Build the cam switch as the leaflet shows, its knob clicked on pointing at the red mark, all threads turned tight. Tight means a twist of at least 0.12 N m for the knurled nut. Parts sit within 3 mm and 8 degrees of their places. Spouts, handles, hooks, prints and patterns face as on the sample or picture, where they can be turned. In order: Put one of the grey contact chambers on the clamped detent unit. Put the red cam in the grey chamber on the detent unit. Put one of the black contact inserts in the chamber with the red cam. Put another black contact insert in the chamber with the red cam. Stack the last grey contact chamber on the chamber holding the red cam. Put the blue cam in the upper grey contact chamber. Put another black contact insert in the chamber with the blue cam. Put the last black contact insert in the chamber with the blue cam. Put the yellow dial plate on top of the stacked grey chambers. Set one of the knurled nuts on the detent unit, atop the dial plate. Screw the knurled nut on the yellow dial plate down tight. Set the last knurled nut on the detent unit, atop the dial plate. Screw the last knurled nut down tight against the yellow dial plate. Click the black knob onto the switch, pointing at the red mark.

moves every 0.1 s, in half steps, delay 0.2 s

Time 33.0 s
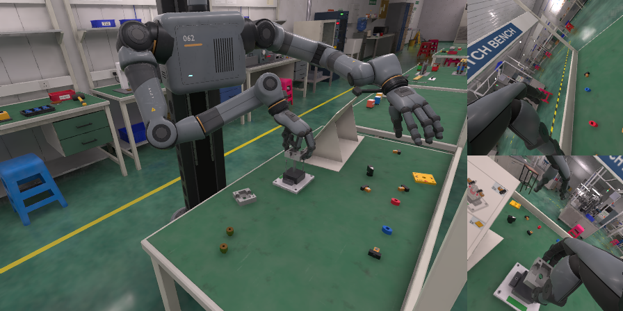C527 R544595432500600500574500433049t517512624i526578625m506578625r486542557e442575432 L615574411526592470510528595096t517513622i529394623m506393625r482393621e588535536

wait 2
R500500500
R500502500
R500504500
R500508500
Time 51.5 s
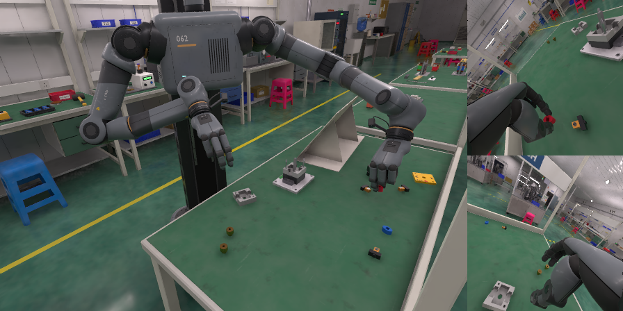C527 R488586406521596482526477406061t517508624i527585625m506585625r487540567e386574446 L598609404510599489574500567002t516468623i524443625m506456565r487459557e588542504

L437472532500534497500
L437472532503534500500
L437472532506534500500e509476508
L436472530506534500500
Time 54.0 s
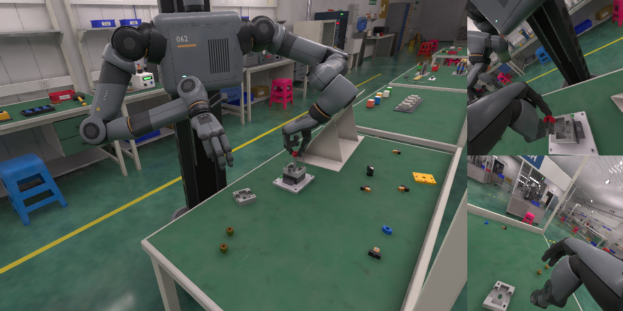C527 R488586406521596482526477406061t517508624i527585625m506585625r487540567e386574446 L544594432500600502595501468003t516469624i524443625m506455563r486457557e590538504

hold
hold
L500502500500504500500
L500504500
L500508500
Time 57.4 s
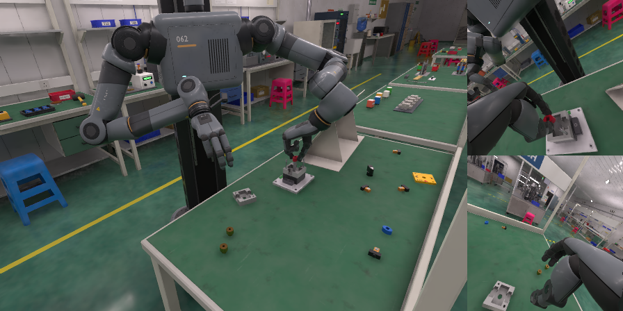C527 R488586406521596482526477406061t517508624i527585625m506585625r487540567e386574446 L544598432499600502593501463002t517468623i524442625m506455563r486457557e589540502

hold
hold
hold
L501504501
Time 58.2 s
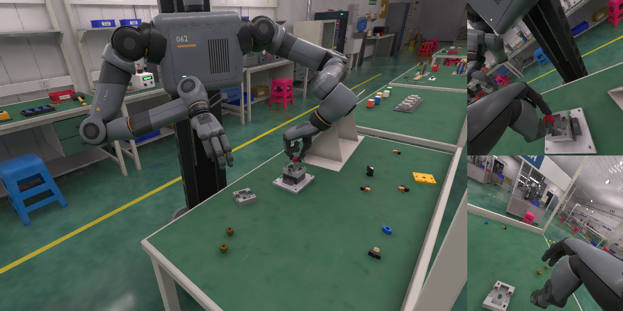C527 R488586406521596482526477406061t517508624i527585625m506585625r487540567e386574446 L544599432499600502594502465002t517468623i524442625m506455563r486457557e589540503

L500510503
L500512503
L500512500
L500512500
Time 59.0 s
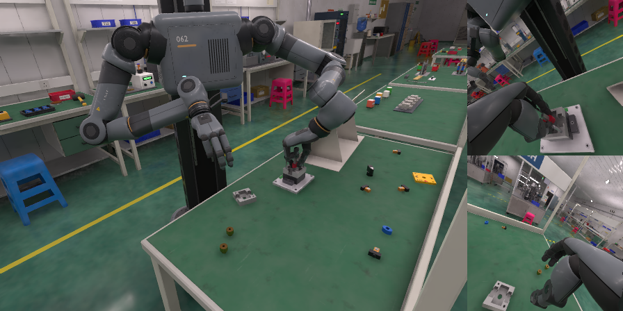C527 R488586406521596482526477406061t517508624i527585625m506585625r487540567e386574446 L544604432499600502594502465002t517468623i524442625m506455563r486457557e588542503

Lt501495499i499506498
L500498500t500499500i500501500
Lt500501500i500499500
Lt500502500i500498500
Lt500502500i500498500
Lt500503500i500498500
Li500498500
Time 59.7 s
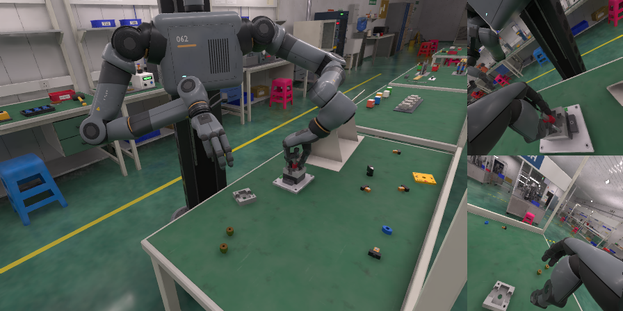C527 R488586406521596482526477406061t517508624i527585625m506585625r487540567e386574446 L544604432499600502594502465005t516469624i525440625m506455563r486457557e588543503

Lt500501500i500497500m500501504r500501504
Lt501500500m500500506r500501505
L500494500m500499507r500501505
L500474500i500499500m500500506r500501505
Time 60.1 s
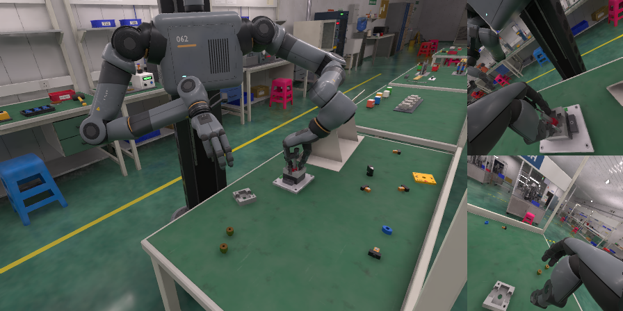C527 R488586406521596482526477406061t517508624i527585625m506585625r487540567e386574446 L544604432499600502594502465008t516472624i525437625m506456565r487458559e588542503

L501456499500498500500m500500505r500501505
L504452490496486502500m500501504r500501504
L509460481492474503500
L512480476492468503500m500500502
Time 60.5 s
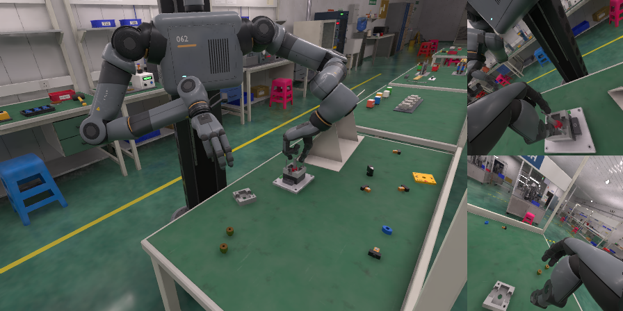C527 R488586406521596482526477406061t517508624i527585625m506585625r487540567e386574446 L544597431499600501594501467009t517472624i525436625m506456573r487459565e589540503

L515498473489466503500m500500501
L513506471489464503500
L512506473489464503500
L512504473489464500500
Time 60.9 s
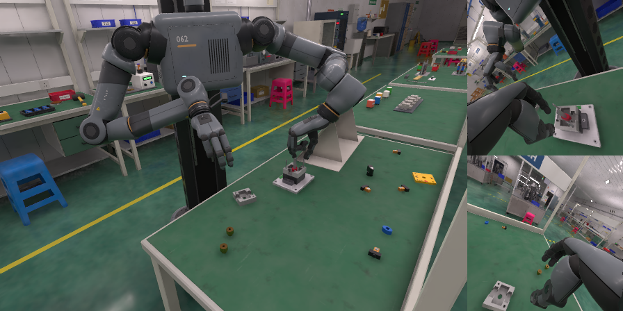C527 R488586406521596482526477406061t517508624i527585625m506585625r487540567e386574446 L547594425497600493600502491009t517472624i525436625m506456575r487459566e590538508

L512504473487464499500
L510506474487466499500
L510506474489466498500
L512506473489464498500
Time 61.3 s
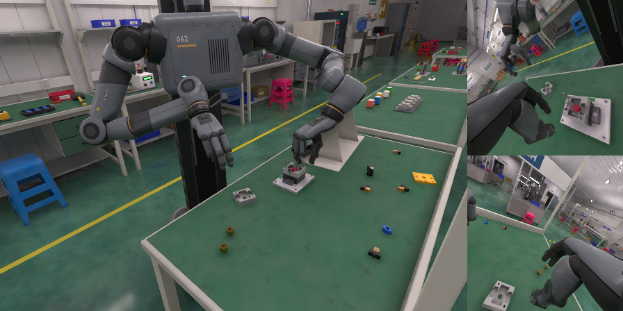C527 R488586406521596482526477406061t517508624i527585625m506585625r487540567e386574446 L550595419500599484598503518009t517472624i525436625m506456575r487459566e589538514

L512506473490464499500
L512504473493464502500
L512504470494466503500
L512506470497466506500e496512499
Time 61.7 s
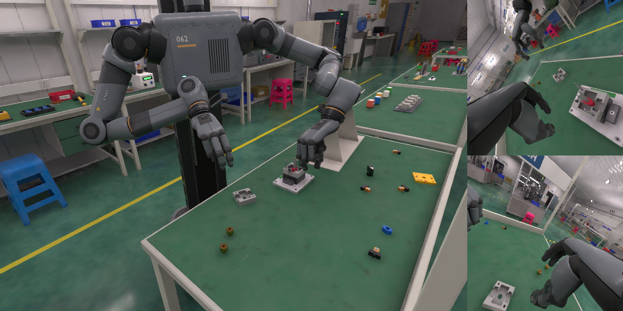C527 R488586406521596482526477406061t517508624i527585625m506585625r487540567e386574446 L552596413505597478591504541009t517472624i525436625m506456575r487459566e588539518

L512506470500464508500
L512506470500466508500
L513506471497466509500
L512504473497466509500
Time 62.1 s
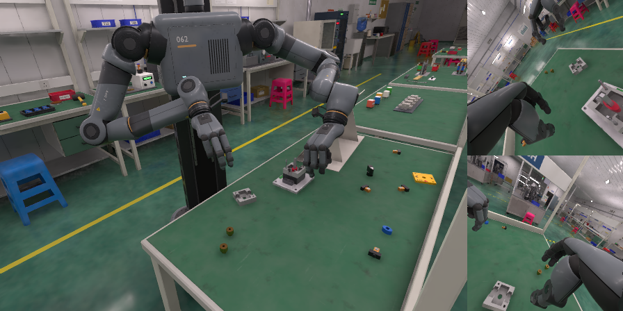C527 R488586406521596482526477406061t517508624i527585625m506585625r487540567e386575446 L555597406507597478575510566009t517472624i525436625m506456575r487459566e587542518

L513504471497466509500
L512506470496464510500
L512506470496464510500
L513506471496466507500
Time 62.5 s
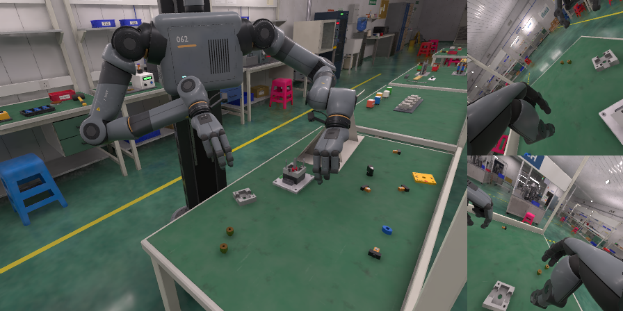C527 R488585406521596482526477406061t517508624i527585625m506585625r487540567e386575446 L558598400505598478557515581009t517472624i525436625m506456575r487459566e584548517

L512504473495466506500
L512504473493466507500
L512506473493466507500
L513506471493466507500
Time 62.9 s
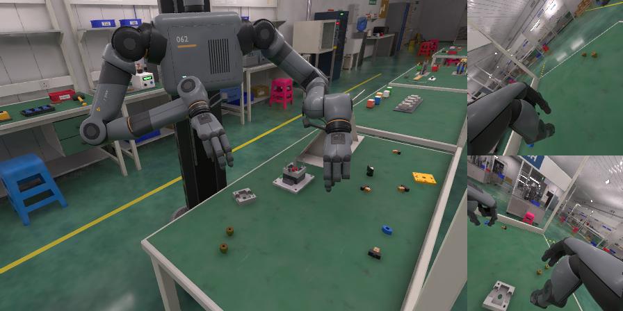C527 R488586406521596482526477406061t517508624i527585625m506585625r487540567e386575446 L561599393505597476529521593009t517472624i525436625m506456575r487459566e577558516

L512504470492466506500
L510506471492466506500
L510506471493464504500
L513504471492464503500
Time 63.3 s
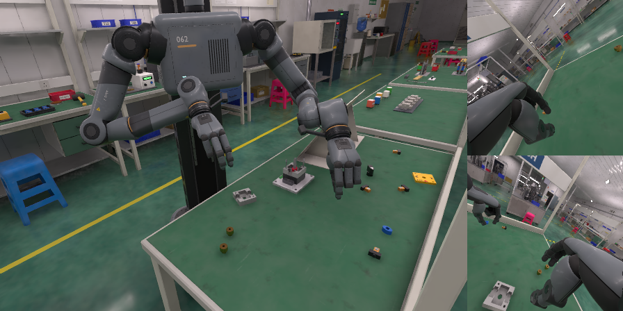C527 R488586406521596482526477406061t517508624i527585625m506585625r487540567e386575446 L564601386505596472503528596009t517472624i525436625m506456575r487459566e567569513

L512504470492466503500
L510506471494466503500
L512506470500464503500
L510504469506464503500
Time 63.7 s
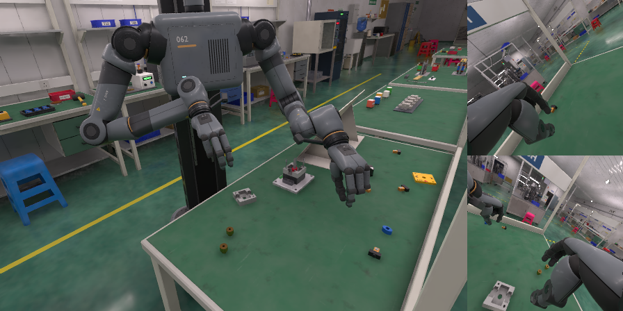C527 R488586406521596482526477406061t517508624i527585625m506585625r487540567e386575446 L567602380510595469476532592009t517472624i525436625m506456575r487459566e554577507

L510504469510466504500
L510504469511466505500
L510504469510466507500e491486437
L512504470512466508500e506478438
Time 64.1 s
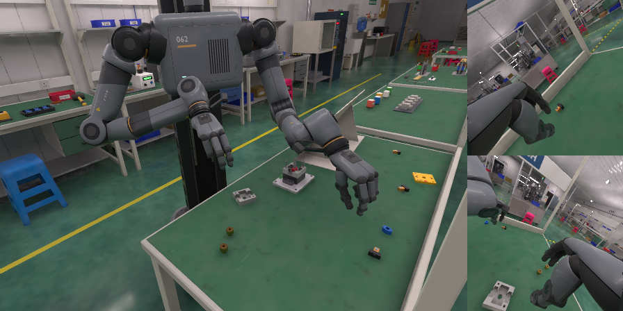C527 R488586406521596482526477406061t517508624i527585625m506585625r487540567e386575446 L569603374513596477452527583009t517472624i525436625m506456575r487459566e544580495

L512502470512466508500e515474437
L512504470510466510500e513472436
L515504470510466510500e513466436
L515504470509468511500e511462436
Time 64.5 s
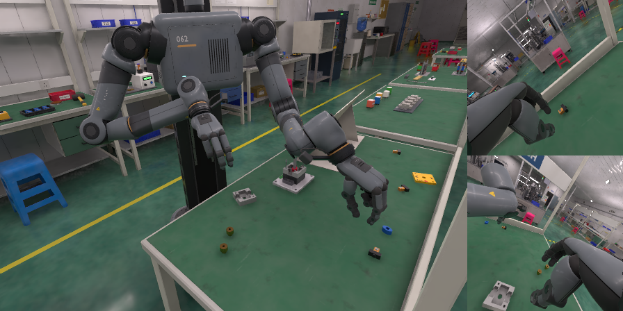C527 R488586406521596482526477406061t517508624i527585625m506585625r487540567e386574446 L572604367512599488430516569009t517472624i525436625m506456575r487459566e544576481

L513504471509468511500e508460439
L512506473507470510500e505460442
L511506477505474510500e497464451
L507504487503484506500e495478470
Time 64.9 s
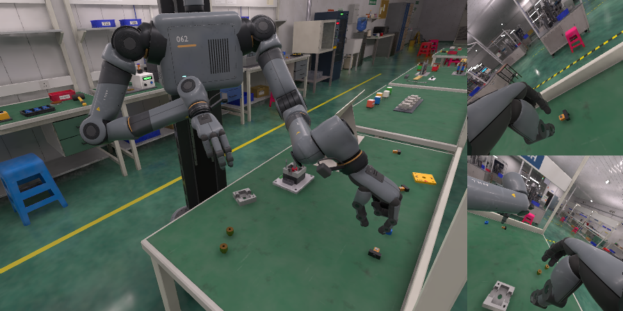C527 R488586406521596482526477406061t517508624i527585625m506585625r487540567e386574446 L575605361505600497414506550009t517472624i525436625m506456575r487459566e546568467

hold
L501498501500500500500
hold
L500500500
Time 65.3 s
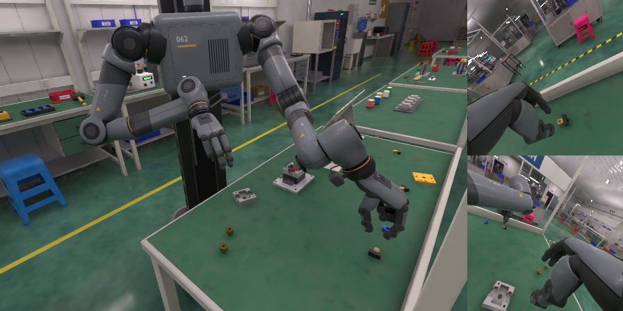C527 R488586406521596482526477406061t517508624i527585625m506585625r487540567e386574446 L576606359502600500409502541009t517472624i525436625m506456575r487459566e545563460

hold
L499506499500498500500
L500518497500496503500e508492494
L503520497500496503500e511490494
L504512498e506494497
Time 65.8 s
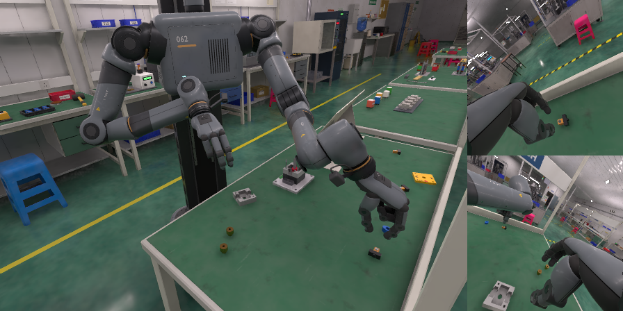C527 R488586406521596482526477406061t517508624i527585625m506585625r487540567e386574446 L576606359501600500409501541009t517472624i525436625m506456575r487459566e545563460

hold
hold
hold
L503516497500496500500
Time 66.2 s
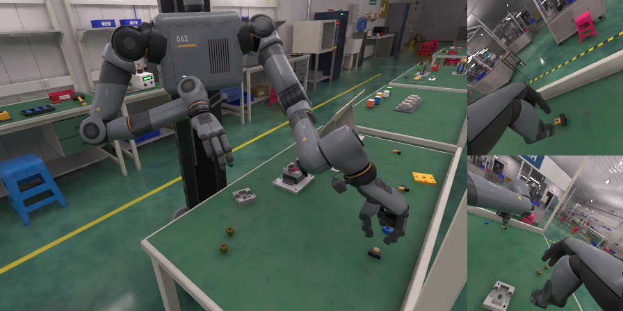C527 R488586406521596482526477406061t517508624i527585625m506585625r487540567e386574446 L576609358500600500408500539009t517472624i525436625m506456575r487459566e547562459

L507534493
L504536493500498500500
L501530499
L499520501
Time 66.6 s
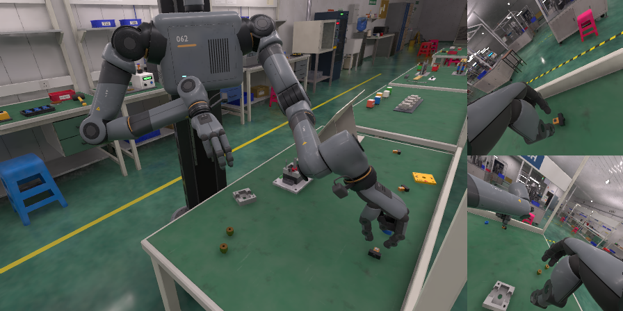C527 R488586406521596482526477406061t517508624i527585625m506585625r487540567e386574446 L577613357500600500407500538009t517472624i525436625m506456575r487459566e546561457

L499510501
L500504500
L500502500
hold
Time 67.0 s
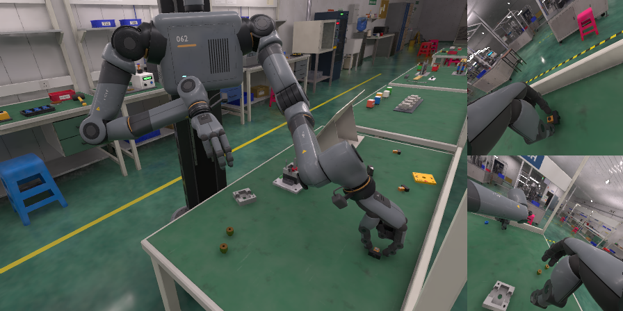C527 R488586406521596482526477406061t517508624i527585625m506585625r487540567e386574446 L577618357500600500407500537009t517472624i525436625m506456575r487459566e544561457

hold
Lt500495500i500505500
hold
Lt500495500i500506500
Lt500495500i500506500
Lt500496500i500506500
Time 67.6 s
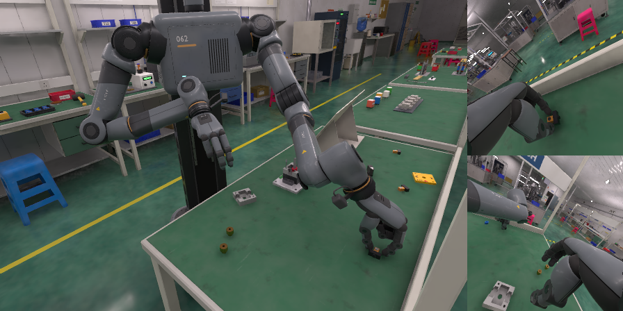C527 R488586406521596482526477406061t517508624i527585625m506585625r487540567e386574446 L577618357500600500407500537004t517468624i525439625m506456575r487459566e544561457

Lt500498500
Lt501497499i500505498m500500499
Lt501492497i499509496m500500497r500500497
hold
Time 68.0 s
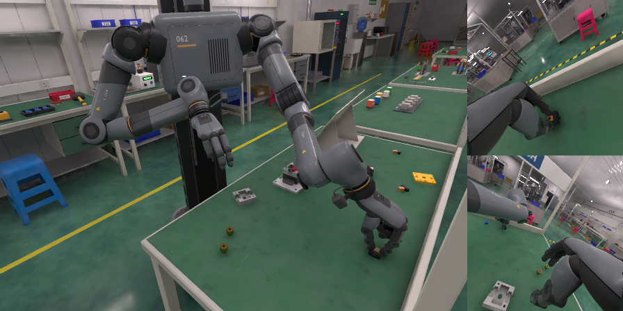C527 R488586407521596482526477406061t517508624i527585625m506585625r487540567e386574446 L577617357500600499407501537000t517466624i524442626m506456575r487459566e544561457

Lt501490498i499509497m500500497r500500497
Lm500500497r500500497
Lt502491498m500500497r500500497
Lm500500497
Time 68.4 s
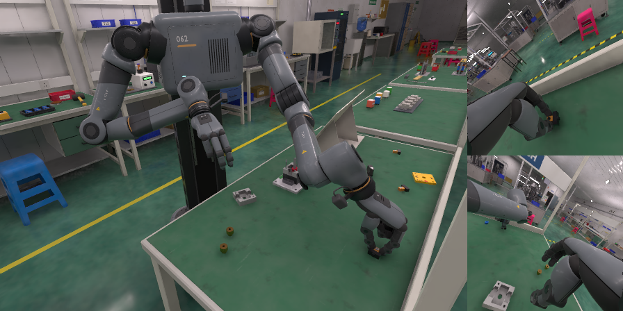C527 R488586406521596482526477406061t517508624i527585625m506585625r487540567e386574446 L577618357500600500407500537000t516465624i524444625m506456571r487459563e544561457

R501492496 L499492504m500500497r500500497
R503480491 L496474513
R508490480499500499500 L490462534500498500500i499510496m500500497r500499497
R516524463496500499500 L480464566
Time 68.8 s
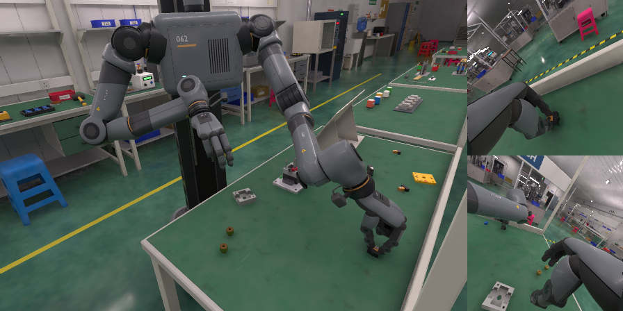C527 R488584406521596482526477406061t517508624i527585625m506585625r487540567e386574446 L576616358500600500407500537000t516464624i524443626m506456568r487459560e545561457

R521548448494500500500 L473470584500496500500
R522554444494500497500 L470474590i499509497m500499498r500499499e510544580
R518548451 L472476591500496500500
R512536467496500499500e504496487 L471476593
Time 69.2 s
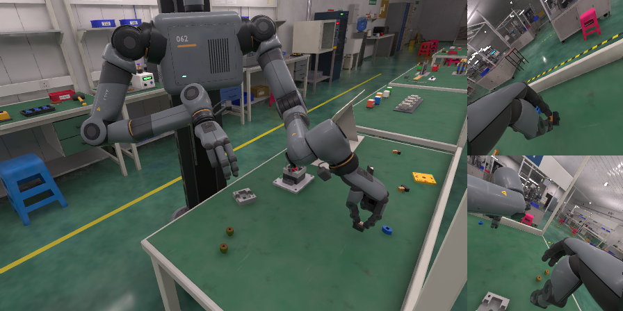C527 R491590397521596479526474407061t517508624i527585625m506585625r487540567e388575443 L571609372500600499406501535000t516465624i524444625m506456565r487458557e547570470

R506520481 L471476593503496500500
L469476592
L469478592501498501500
R500500500 L471478593501496501500e493514575
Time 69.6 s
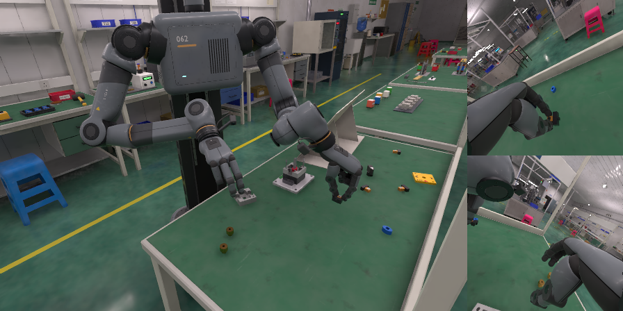C527 R494597390522595477525472407061t517508624i527585625m506585625r487540567e389574441 L566605390500600499406501533000t516464624i524443625m506455564r486458557e547577488

L471476593e492510572
L469476592501496499500e490508573
L469478592e487504573
L469478592501498501500e485498574
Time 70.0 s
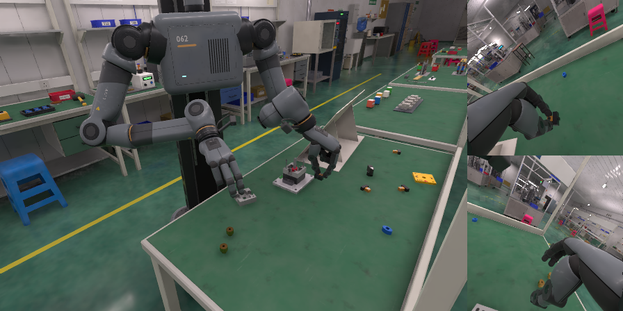C527 R494597390522595477525472407061t517508624i527585625m506585625r487540567e389574441 L558599413500600499405501531000t516464624i524443625m506455564r486458557e545581504

L472480586501496501500e473498573
L474484580e450500571
L479496563e438500560
L487514537t503492498e443500543
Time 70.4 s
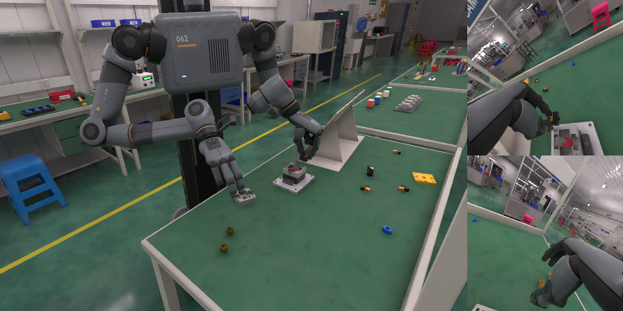C527 R494597390522595477525472407061t517508624i527585625m506585625r487540567e389574441 L552594432500600499404501529000t516464624i524443625m506455564r486458557e541581521

L493520516500498500500e461500524
L499512504e483500509
hold
hold
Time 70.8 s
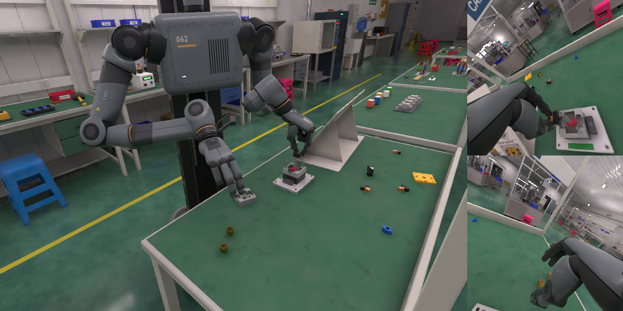C527 R494597390522595477525472407061t517508624i527585625m506585625r487540567e389574441 L549596439500600499404500528000t516465624i524443625m506455564r486458557e529581531

hold
L504506501499504499500
L507512501497506497500
L506516503
L501520501
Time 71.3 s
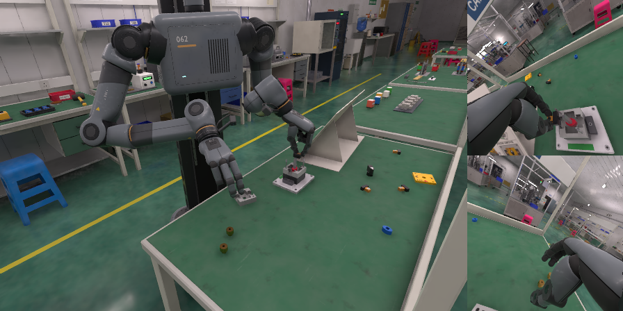C527 R494597390522595477525472407061t517508624i527585625m506585625r487540567e389574441 L550597439501600499404501529000t516465624i524443625m506455564r486458557e529581532

L500522500
L500520500
L500510500499500501500
hold
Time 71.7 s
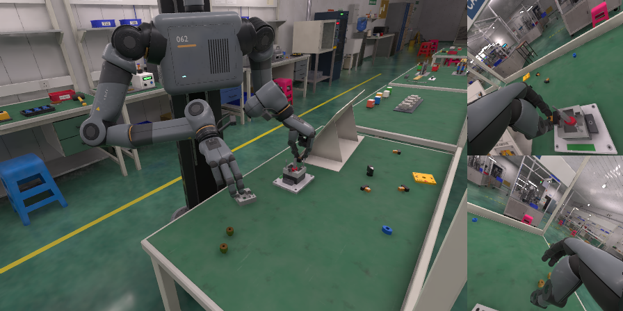C527 R494597390522595477525472407061t517508624i527585625m506585625r487540567e389574441 L551602440501600498405502530000t516465624i524443625m506455564r486458557e530579535

L500500500
hold
L500500500501500499500
L500500500505498491500
L499498501508496488500
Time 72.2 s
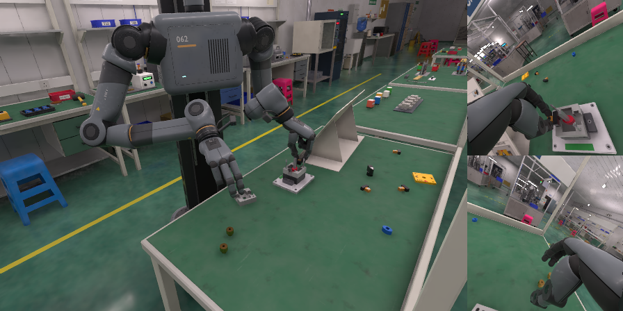C527 R494597390522595477525472407061t517508624i527585625m506585625r487540567e389574441 L551603440501600497405502530000t516465624i524443625m506455564r486458557e529579536

L497498500507496493500
hold
hold
hold
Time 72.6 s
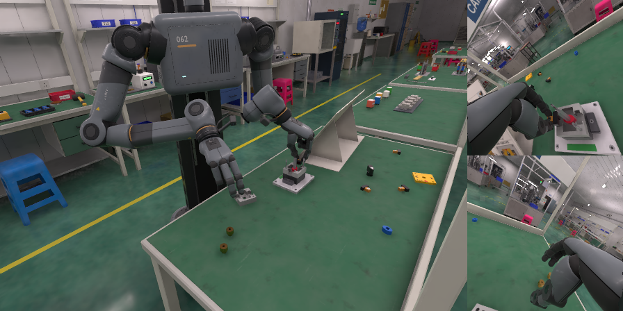C527 R494597390522595477525472407061t517508624i527585625m506585625r487540567e389574441 L551603440507600502404506528000t516465624i524443625m506455564r486458557e530580533

L501502499501502501500
L501502499503504503500
L503504500
L504506501
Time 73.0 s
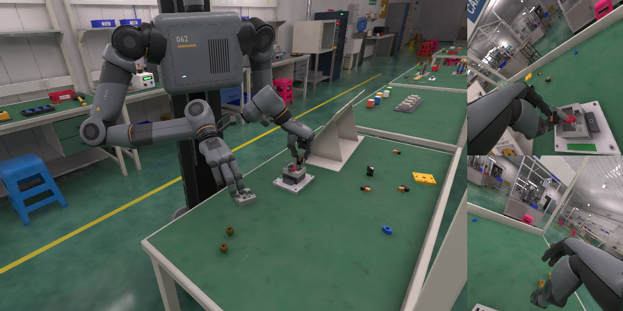C527 R494597390522595477525472407061t517508624i527585625m506585625r487540567e389574441 L551603440506600503405505529000t516465624i524443625m506455564r486458557e530580533

L501508501
L500506500
L500504500
hold
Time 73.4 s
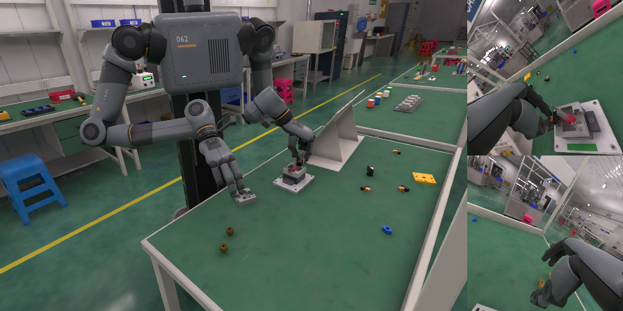C527 R494597390522595477525472407061t517508624i527585625m506585625r487540567e389574441 L551604440506600503405504530000t516465624i524443625m506455564r486458557e530580533

hold
hold
L500502500t503491497
L500506500
L499510501
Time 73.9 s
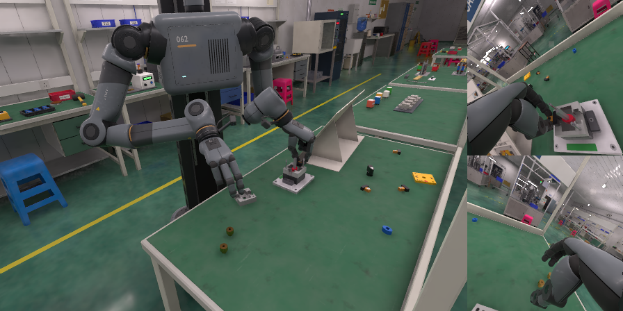C527 R494597390522595477525472407061t517508624i527585625m506585625r487540567e389574441 L551605440506600503405504530000t516465624i524443625m506455564r486458557e530580533

L499512501
L500512500
hold
hold
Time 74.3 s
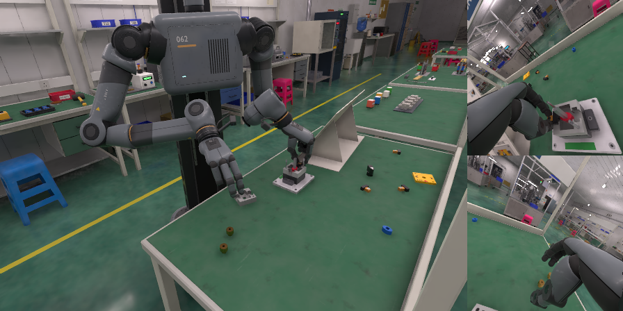C527 R494597390522595477525472407061t517508624i527585625m506585625r487540567e389574441 L551607440506600503405504530000t517465624i524443625m506455564r486458557e530580534

Lt503492498i499509497
Lt503495499i500506498m500501501r500500501
Lt502496499i500505498m500501502
Lt501498500i500502500m500500501
L500500500t500500499i500499500m500499499r500500499
Lt500501500i500499500r500500499
L500498500t500502500i500498500
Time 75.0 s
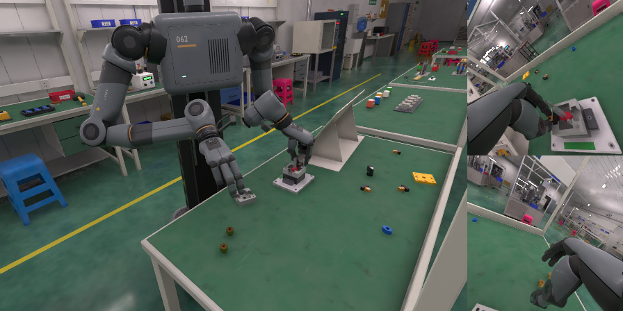C527 R494597390522595477525472407061t517508624i527585625m506585625r487540567e389574441 L551607440505600503405504530000t516465624i524443626m506456565r487458558e530580534

Lt500502500i500498500
Lt500505500i500496500
Lt501505500
Lt501505500
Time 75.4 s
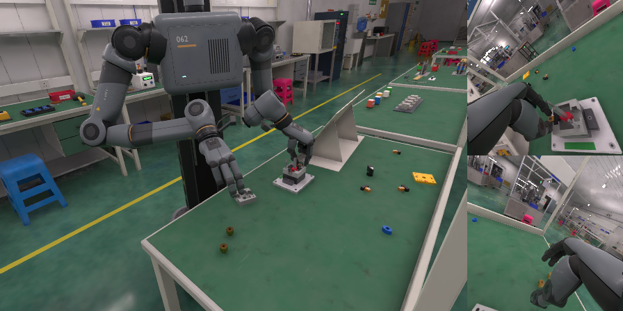C527 R494597390522595477525472407061t517508624i527585625m506585625r487540567e389574441 L551607440506600503405504530003t516467624i525441626m506455564r486458557e530580534

R500496500 L500498500
R500476500 L506484505t501504500
R500452500 L512466511499502499500
R501444501 L513458498497514497500t501500500i500499499m500501503r500501502e526492505
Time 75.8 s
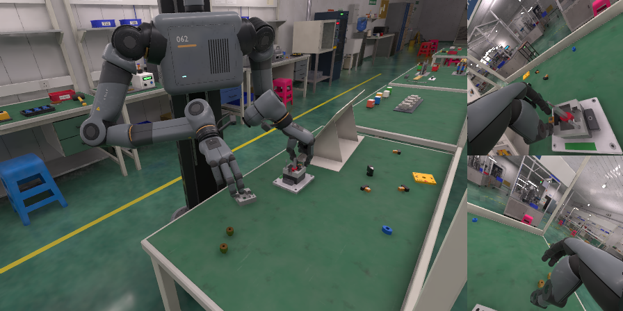C527 R494596390522595477525472407061t517508624i527585625m506585625r487540567e389574441 L551607440506600503405504530008t516471623i525438626m506455564r486458557e530580534

R501450501 L508458477496526493500t500497500i500500499m500500506r500501505
R501472501 L506466464494532492500m500500506r500502506
L502474460493534493500m500500506r500502506
L500476462490534493500m500501505r500501505
